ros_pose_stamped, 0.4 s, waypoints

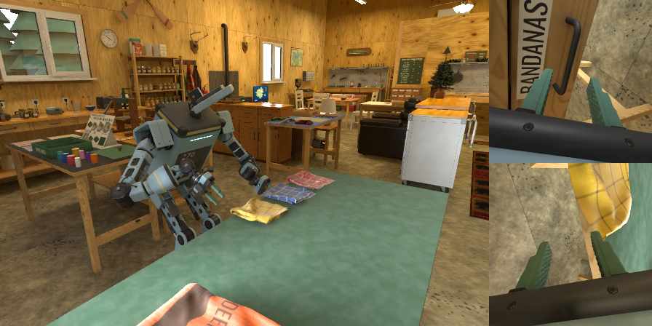R 520 -239 838, 75 18 -63, 64 -1 77, 50. L 553 189 710, 88 -1 -48, -48 -1 -88, 45. Base. Camera 1363 -1123 1374, -59 75 -29, 79 61 -2
right_pose: {position: {x: 0.5201, y: -0.2387, z: 0.8383}, orientation: {x: 0.614, y: 0.662, z: 0.357, w: 0.238}}
right_gripper: {position: 0.0504}
left_pose: {position: {x: 0.5529, y: 0.1889, z: 0.7103}, orientation: {x: -0.608, y: 0.606, z: -0.365, w: 0.360}}
left_gripper: {position: 0.0446}
base: {forward: 0.0000, left: 0.0000, turn_left: 0.000}

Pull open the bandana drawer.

right_pose: {position: {x: 0.5202, y: -0.2387, z: 0.8381}, orientation: {x: 0.614, y: 0.662, z: 0.357, w: 0.238}}
left_pose: {position: {x: 0.6055, y: 0.1887, z: 0.6851}, orientation: {x: -0.606, y: 0.607, z: -0.364, w: 0.363}}
left_gripper: {position: 0.0330}
base: {forward: -0.0001, left: 0.0000, turn_left: 0.000}
